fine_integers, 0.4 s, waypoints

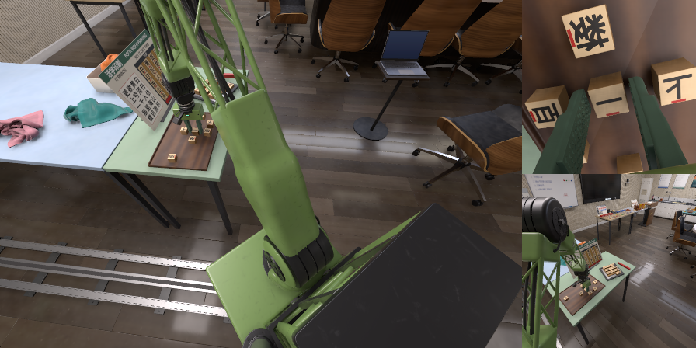R 733 4 17, 0 0 -100, 63 78 0, 37. Base. Camera -1 154 669, 47 -33 -82, -57 -82 0
73311,355,1729,10485,29606,-28,3706,0,0,0

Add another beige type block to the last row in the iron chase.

73306,356,1729,10486,29607,-29,1791,5,5,-1
